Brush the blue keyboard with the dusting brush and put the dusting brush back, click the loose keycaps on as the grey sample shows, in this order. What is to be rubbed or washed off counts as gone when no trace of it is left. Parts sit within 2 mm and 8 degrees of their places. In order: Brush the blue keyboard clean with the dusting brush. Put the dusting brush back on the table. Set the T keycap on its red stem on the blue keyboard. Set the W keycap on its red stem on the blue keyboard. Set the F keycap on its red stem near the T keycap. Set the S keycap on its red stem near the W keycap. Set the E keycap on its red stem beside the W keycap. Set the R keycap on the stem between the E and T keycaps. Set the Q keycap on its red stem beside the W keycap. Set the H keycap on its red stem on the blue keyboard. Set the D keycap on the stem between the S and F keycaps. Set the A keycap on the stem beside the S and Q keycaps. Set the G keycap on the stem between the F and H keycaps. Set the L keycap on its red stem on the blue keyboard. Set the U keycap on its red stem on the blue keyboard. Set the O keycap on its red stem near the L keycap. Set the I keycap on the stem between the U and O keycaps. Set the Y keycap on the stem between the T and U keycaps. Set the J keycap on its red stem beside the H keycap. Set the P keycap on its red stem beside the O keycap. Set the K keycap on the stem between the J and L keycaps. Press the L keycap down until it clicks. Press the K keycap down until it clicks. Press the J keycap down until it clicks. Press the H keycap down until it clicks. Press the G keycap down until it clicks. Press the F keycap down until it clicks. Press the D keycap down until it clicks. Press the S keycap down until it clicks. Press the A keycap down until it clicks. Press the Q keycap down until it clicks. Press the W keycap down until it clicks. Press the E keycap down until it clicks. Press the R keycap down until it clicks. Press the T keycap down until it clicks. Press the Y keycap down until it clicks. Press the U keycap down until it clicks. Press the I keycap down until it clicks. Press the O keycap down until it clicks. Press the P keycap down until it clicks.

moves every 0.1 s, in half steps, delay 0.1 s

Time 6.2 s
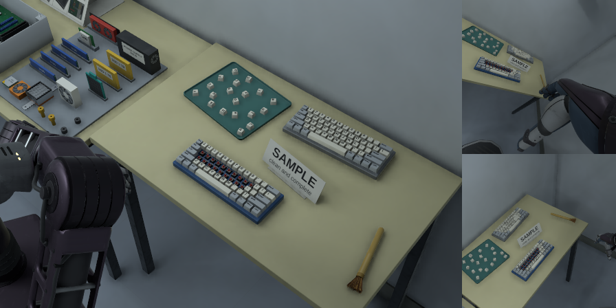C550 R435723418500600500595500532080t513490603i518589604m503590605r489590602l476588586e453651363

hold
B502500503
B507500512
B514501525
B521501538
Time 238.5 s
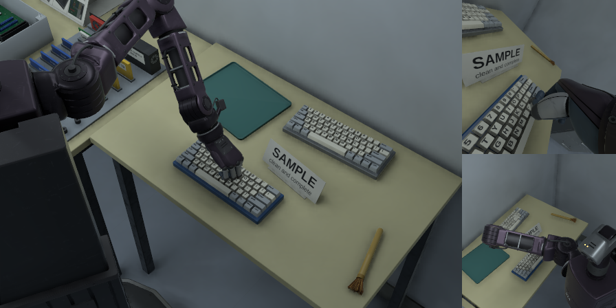C550 R495794484500600500575500433000t524543571i513546606m505537566r491534562l480533560e450703536

Rt496497498r500500495l501500495
R498500498500494498500t498499497i501497499m500500499l500500496
R500504498499482494500t499499499i501497499l500501497
R502508498497464488500t499499499e457566510
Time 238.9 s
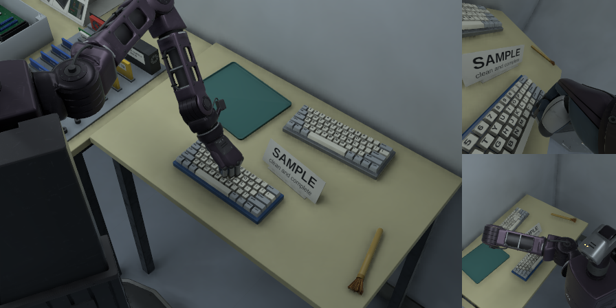C550 R495794484500600500576500435000t518538568i514542605m505536563r491533556l481532551e448706537

R504512498496444480500i500499500e430610506
R508514495498428474500t500499500e419646490
R507514491499418472500e410680458
R509514491503416472500e402702417
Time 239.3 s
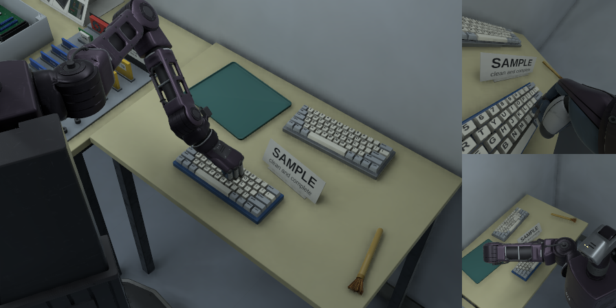C550 R497797484514599501595487471000t518537567i515540605m505537563r491533555l481533550e433732535

R509518489506418473500e415696381
R505516489508430477500e438656371
R503512492506448483500e459606387
R502508496505468489500e475564422
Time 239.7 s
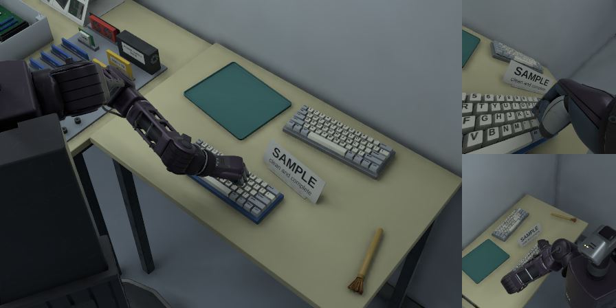C550 R499800482527595515594471520000t518537567i515540605m505537563r491533555l481533550e419763513

R500504500504486496500e489528463
hold
hold
hold
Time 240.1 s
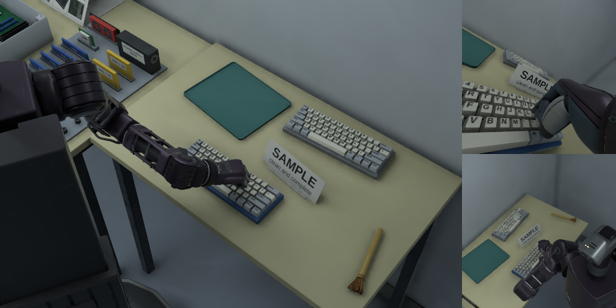C550 R500800482528594519590468529000t518537567i515540605m505537563r491533555l481533550e418767508

hold
hold
R500498502
R500500502
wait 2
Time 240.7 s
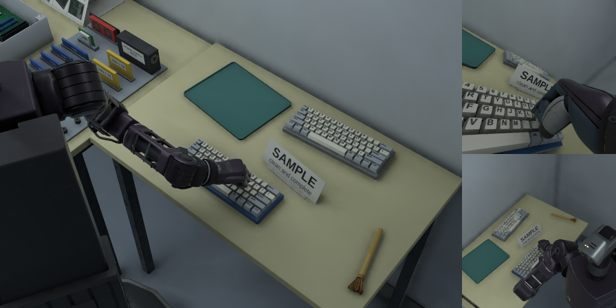C550 R500801483528594519590468528000t518537567i515540605m505537563r491533555l481533550e418767508

hold
R500510500e491508485
R502522500e481516474
R500528500
R498526498
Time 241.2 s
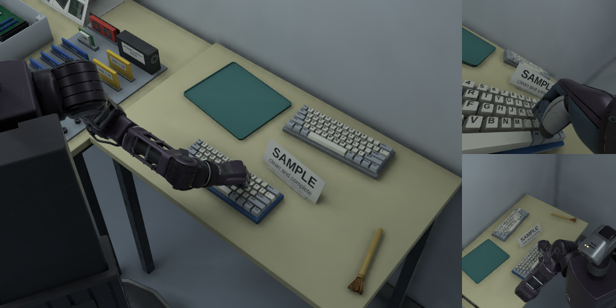C550 R500803483528594519590468529000t518537567i515540605m505537563r491533555l481533550e416768506

R498522500
R498522500
R500506500
R498490502e494502497
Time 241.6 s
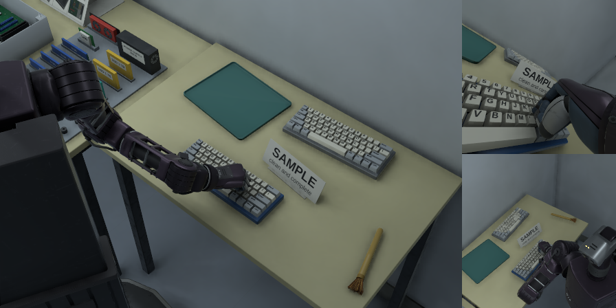C550 R500805483529594519590466528000t518537567i515541605m505537563r491533555l481533550e415769504

R487488513
R474494521
R474508519
R487516507
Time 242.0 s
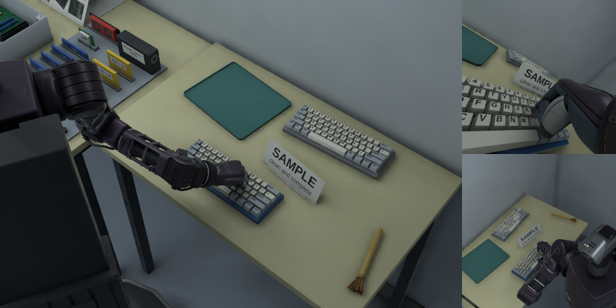C550 R498804485528594519590468528000t518537567i515540605m505537563r491533555l481533550e410768505

R498520502
R500522500
R500506500
R496490502
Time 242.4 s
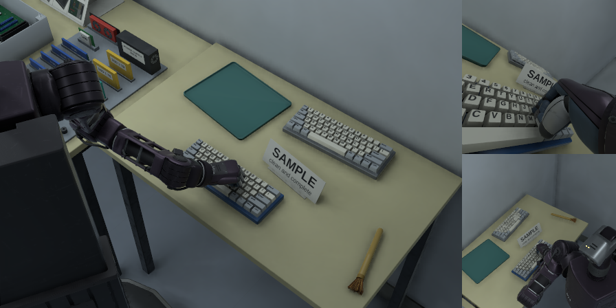C550 R497805485529594519590466528000t518537567i515541605m505537563r491533555l481533550e409768504

R487488513i500498499e490488517
R474494523e483476530
R476508518e491478529
R487518507e502488518
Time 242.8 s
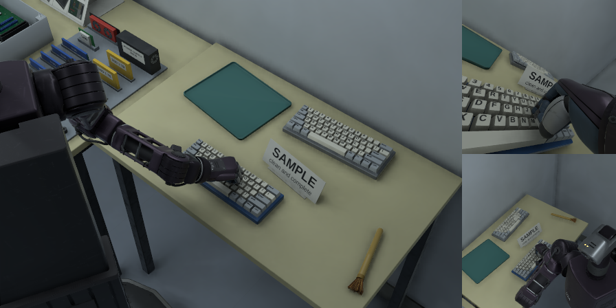C550 R494804488528594519590468528000t518537567i515540604m505537563r491533555l481533550e407765509

R498520500i499503501e507498505
R500522500e504502498
R500506500e502500500
R498492502e501496506
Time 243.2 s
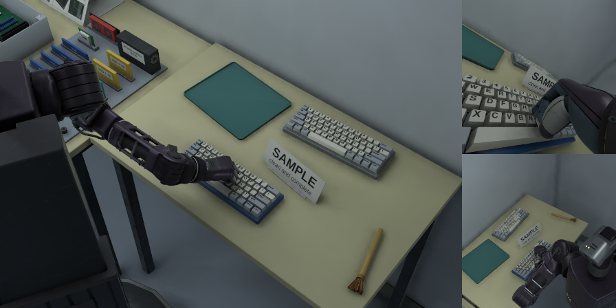C550 R493805489529594519590466528000t518537567i514540604m505537563r491533555l481533550e408764510

R489490513e489488515
R476494522i501497499e482476524
R476508518e484480518
R487516507e494492505
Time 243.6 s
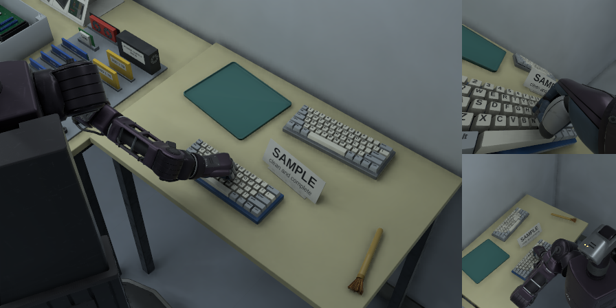C550 R491804491528594519590468528000t518537567i514542605m505537563r491533555l481533550e406762512

R498520500i500499500e500504496
R498522500i499500500e500506496
R498506500i500499500e500502500
R496492502i500501500e501494508
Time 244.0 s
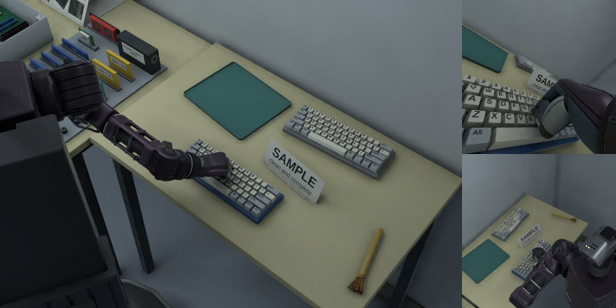C550 R489805492529594520590466528000t518537567i514540605m505537563r491533555l481533550e405761513

R489490513e498480522
R476494522e493468531
R475506516e490476521
R487516507i500501500
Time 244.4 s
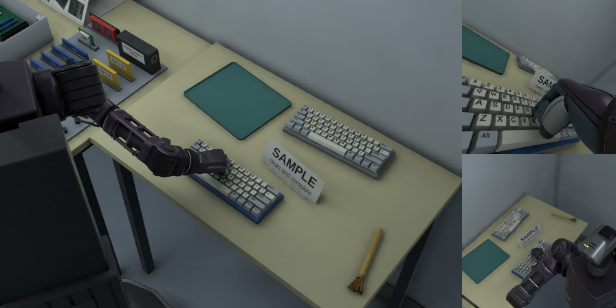C550 R488804494528594519590468528000t518537567i515539604m505537563r491533555l481533550e404758517

R498522498
R498520498
R500506500i499500500
R500490500
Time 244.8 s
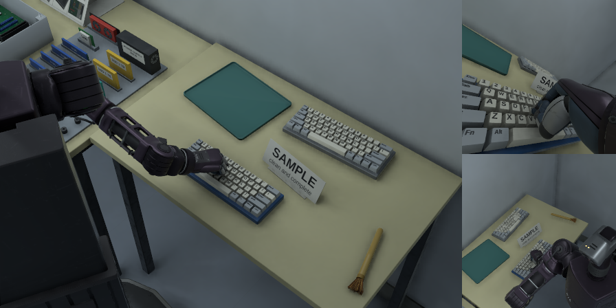C550 R486805495529594519590466528000t518537567i515539604m505537563r491533555l481533550e403757517

R500488500i499500500
R498490498i499502501
Ri500502501
hold
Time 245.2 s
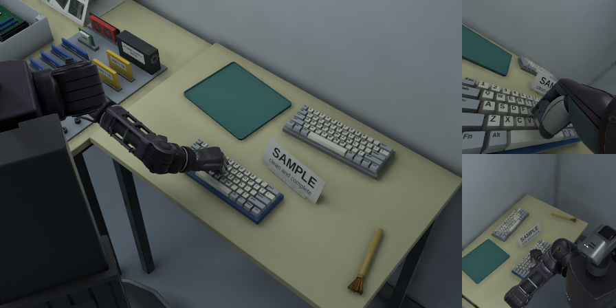C550 R486803495528594519590468528000t518537567i514540605m505537563r491533555l481533550e403756518

hold
R485500511e491486509
R474500519
R475508516
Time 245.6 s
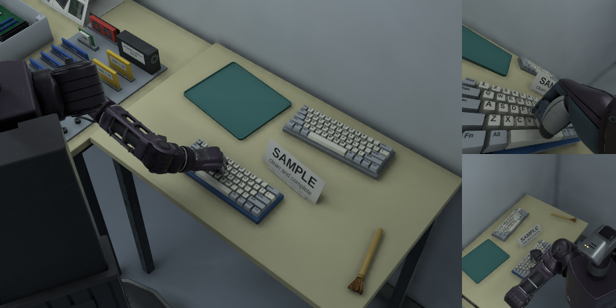C550 R485803497528594519590468528000t518537567i515540605m505537563r491533555l481533550e401754519

R487518507
R496520500
R498518500
R500504500
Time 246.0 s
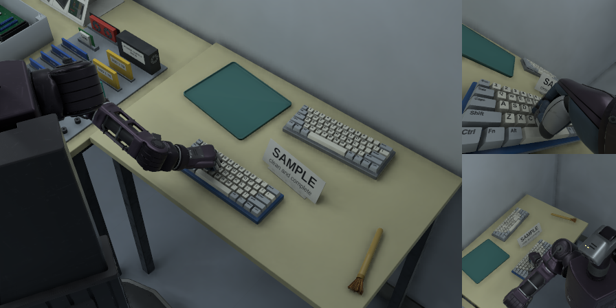C550 R482805498528594519590467528000t518537567i515541605m505537563r491533555l481533550e399754518

R498488502
R487486513
R474492523
R475508516
